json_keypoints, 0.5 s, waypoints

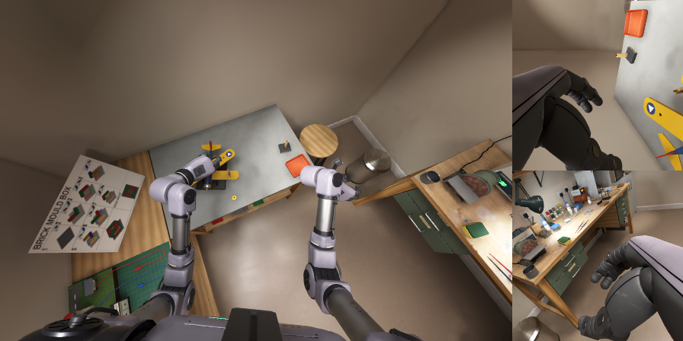R 454 -362 311, 52 -57 -64, -76 -65 -5, 46, tips 15 16 124, 23 77 126, 5 78 125, -14 78 122, -34 78 109. L 486 234 341, 69 27 -67, -36 93 0, 70, tips 15 -4 124, 24 -89 126, 5 -89 125, -11 -40 66, -27 -38 59. Base. Camera 216 5 984, 36 3 -93, 8 -100 0
{"right": {"points": [391.0, -294.4, 387.4, 479.0, -340.8, 312.6, 428.6, -383.7, 309.3], "thumb": [15.0, 16.2, 124.1], "index": [23.2, 77.2, 125.6], "middle": [5.0, 77.7, 125.1], "ring": [-13.5, 77.9, 121.8], "little": [-34.5, 77.7, 109.4]}, "left": {"points": [402.6, 202.2, 421.3, 469.9, 276.3, 341.1, 502.1, 191.7, 341.0], "thumb": [15.2, -3.8, 124.3], "index": [24.3, -89.2, 125.7], "middle": [5.0, -89.2, 124.9], "ring": [-11.3, -40.0, 65.7], "little": [-27.1, -37.9, 59.3]}, "base": [0.0, 0.0, 0.000]}

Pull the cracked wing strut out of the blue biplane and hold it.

{"right": {"points": [390.8, -294.5, 387.4, 479.0, -340.6, 312.6, 428.5, -383.7, 309.2], "thumb": [15.4, 15.8, 124.1], "index": [23.6, 77.9, 125.8], "middle": [5.0, 78.4, 125.4], "ring": [-13.9, 77.9, 121.8], "little": [-34.1, 77.6, 109.5]}, "left": {"points": [402.8, 202.1, 421.3, 470.1, 276.1, 341.1, 502.2, 191.5, 341.1], "thumb": [15.3, -3.8, 124.3], "index": [24.5, -89.1, 125.7], "middle": [5.0, -89.3, 125.0], "ring": [-11.4, -40.0, 65.8], "little": [-27.4, -37.8, 59.3]}, "base": [-12.3, 16.3, 0.273]}
